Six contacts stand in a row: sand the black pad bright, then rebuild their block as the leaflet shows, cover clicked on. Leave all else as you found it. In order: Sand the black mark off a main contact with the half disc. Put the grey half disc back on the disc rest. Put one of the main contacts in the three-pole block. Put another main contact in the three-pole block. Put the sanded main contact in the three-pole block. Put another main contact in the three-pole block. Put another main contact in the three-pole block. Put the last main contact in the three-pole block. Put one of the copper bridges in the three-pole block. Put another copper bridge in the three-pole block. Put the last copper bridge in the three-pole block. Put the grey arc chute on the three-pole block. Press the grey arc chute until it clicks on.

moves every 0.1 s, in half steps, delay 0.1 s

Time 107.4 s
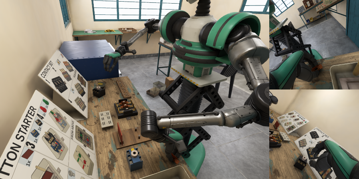C530 R459589465469584455452445431015t515532624i524562626m506561625r490540566l479540559e535533565 L541624335510599488421500438013t515468625i524439626m507440626r490460566l478461560e593556327

Lt500493498i499502499m499502499r500500499l501500499
Lt501487496i499504498m499504497r500500497l501500497
L498496501t501485495i499506498m499506497
L497476503500498504500i499507498m500507497r500500497
L496454510498494512500m500508497r500500497l501500497
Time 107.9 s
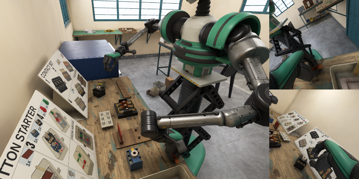C530 R459589465469584456452446431015t515532624i524562626m506561625r490540566l479540559e535533565 L541624336509599488421500438011t515466624i524439625m506440625r490460563l479461557e594556327

L482442531495484530500i499508497
L465440557495472547500r500500497
L453446575499464556500r500499497l500500498
L445454584504460559500
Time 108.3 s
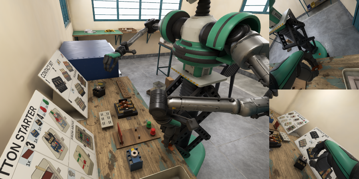C530 R459589465469584455452446431015t515532624i524562626m506561625r490540566l479540559e535533565 L535612344487598484434479428011t515467624i524440625m507440625r490460560l479461554e601550324

L440462591510458556500
L433468596515456548500t501485495i499506498m499507497r500499498l500499498
L428480600523454530500e481522506
L422490602527452509500e445552513
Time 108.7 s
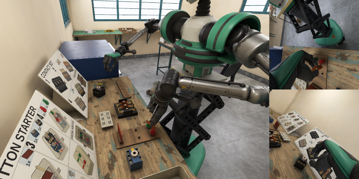C530 R460589465469584455452445431015t515532624i524562626m506561625r490540566l479540559e535533565 L521604362458589481470467411011t515466624i524440625m506440625r490459558l479460552e608545323

L420500601527448487500r499499499l500499499
L421508599527446470500
L424510595522446459500
L430512588516450455500r500499499l500499500
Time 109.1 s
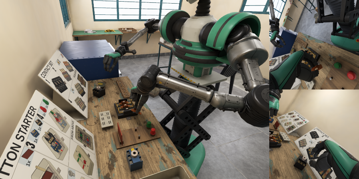C530 R459589465469584456452446431015t515532624i524562626m506561625r490540566l479540559e535533565 L505605383477596486503486401011t515466624i524440625m506440625r490458556l478459551e591558328

L437516579510456455500
L449520566506462457500
L467526541502476467500
L484530519501488482500
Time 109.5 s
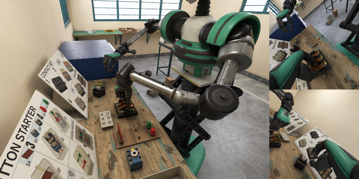C530 R459589465469584456452446431015t515532624i524562626m506561625r490540566l479540559e535533565 L494609399514599490528487405011t515466624i524440625m506440625r490457556l478458551e568566342

L496522506500494494500
hold
L500500500
hold
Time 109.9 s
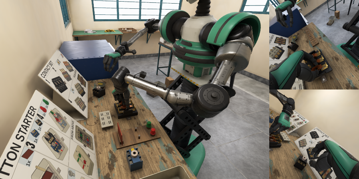C530 R459589465469584456452446431015t515532624i524562626m506561625r490540566l479540559e535533565 L493613400519598491531485406011t515466624i524440625m506440625r490457556l478458551e564567346

hold
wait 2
L499502498502504499500
L499506498504506499500
L499512498
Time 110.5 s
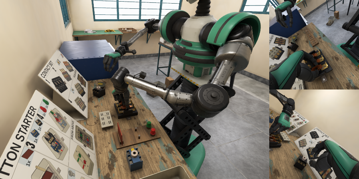C530 R459589465469584455452446431015t515532624i524562626m506561625r490540566l479540559e535533565 L493613400519598491529486405011t515466624i524440625m506440625r490457556l478458551e564567346

L500516500
L500512500
hold
L500500500
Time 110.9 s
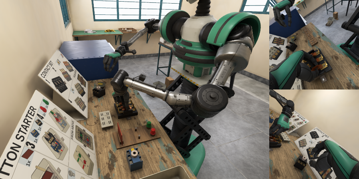C530 R459589465469584455452445431015t515532624i524562626m506561625r490540566l479540559e535533565 L493616400519598492528486405011t515466624i524440625m506440625r490457556l478458551e564568347

hold
Lt501489497i499505499m500505498
Lt500496499i500502499m500502499
Lt500501500i500499500m500499500
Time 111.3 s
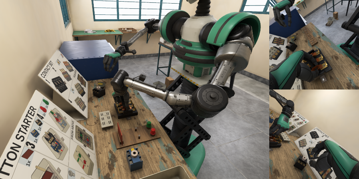C530 R459589465469584455452446431015t515532624i524562626m506561625r490540566l479540559e535533565 L493616400519598492529486405011t515466624i524440625m506440625r490457556l478458551e564568347

Lt500501500i500499500m500499500
Lt500502500i500498500m500498500
Lt500503500i500498500m500498500
Lm500498500
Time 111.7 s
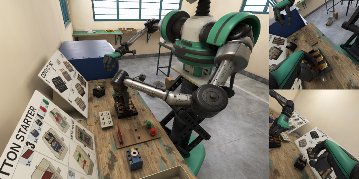C530 R459589465469584455452446431015t515532624i524562626m506561625r490540566l479540559e535533565 L493616400519598492529486405014t515467624i524437625m506439625r490457556l478458551e564568347

Lt499504500m500498500
Li500501500m500497500
hold
Lt499504501
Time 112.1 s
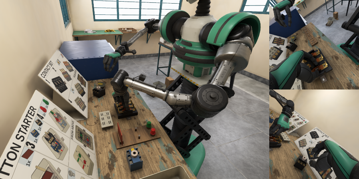C530 R459589465469584455452446431015t515532624i524562626m506561625r490540566l479540559e535533565 L493615400519598492529486405016t515468624i524437625m506438625r490457556l478458551e564568347

hold
Lt499505501
hold
Lm499497501
Lt499505501
Lt499506502
L499498498500498500500t500510501i500495500m500492502r500501501l500501501
L496486495500490504500t500518501i500489500m500485502r500503503l500500503
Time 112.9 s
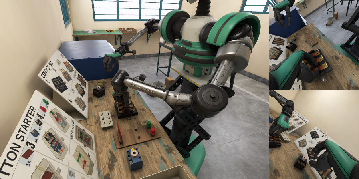C530 R459589466469584455452445431015t515532624i524562626m506561625r490540566l479540559e535533565 L493615400519598492529487405016t515469624i524438625m505437624r490457556l478458551e564568347

L491478488501478513500t500526500i500484500m501478501r500502506l500501504
L485482478502462521500t500527498i499482500m501473498l501503504
L478490472504446526500t500511499i499487500m501487499r500500503l501502505
L475496469505438528500t500501500m500498500r500500502l500500503
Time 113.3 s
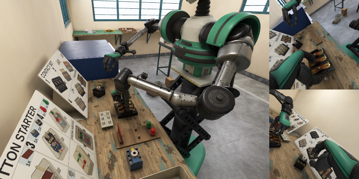C530 R459590465469584455452446431015t515532624i524562626m506561625r490540566l479540559e535533565 L491612398512599495544490411059t515492625i524422625m506415626r490460561l478460555e569568343

L472500468506434526500t500495501i500497500m500505501r500500502l500500503
L470500467504432522500m500504500r500500502
L468500468504432516500r500500502
L466498468503430507500r500500502l501500501
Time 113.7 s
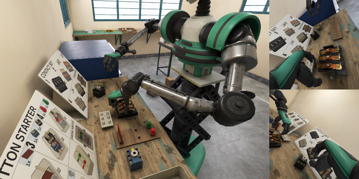C530 R459589465469584455452445431015t515532624i524562626m506561625r490540566l479540559e535533565 L484612391495600500581504441064t515493625i524414625m506413626r490460564l478461559e580570339

L463494467503428501500r500500502
L463494467503428497500
L464496469504430494500e465516531
L465498471503434492500
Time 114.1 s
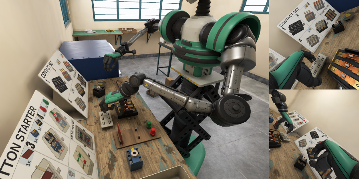C530 R459589465469584455452446431015t515532624i524562626m506561625r490540566l479540559e535533565 L477611384494600500599506488063t515492625i524414625m506414625r490460566l479461560e580575343

L471502475501442493500
L480510482501458493500
L487514490500476494500
L494510496499490496500
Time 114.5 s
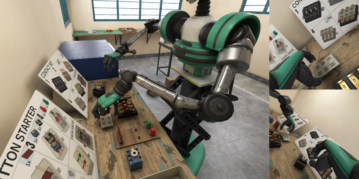C530 R459589465469584456452446431015t515532624i524562626m506561625r490540566l479540559e535533565 L471612379499600501596501528063t515492625i524414625m506414625r490460566l479461560e572577350

hold
hold
hold
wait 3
L500510500
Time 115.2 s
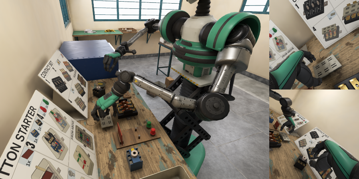C530 R459589465469584455452446431015t515532624i524562626m506561625r490540566l479540559e535533565 L470613379500600500595500532063t515492625i524414625m506414625r490460566l479461560e571577351

L500518500
L500524500500502500500
L500524500
L500526500500502500500
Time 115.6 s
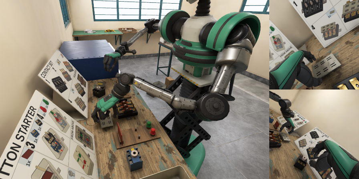C530 R459589465469584455452446431015t515532624i524562626m506561625r490540566l479540559e535533565 L470616379500600500595500532063t515492625i524414625m506414625r490460566l479461560e571578352

L500526500t500498500i500503500m500503500
L500518500t500496500i500505500m500505500
L502512499i500505500m500505500
L500506500t500496500i500505500m500505500
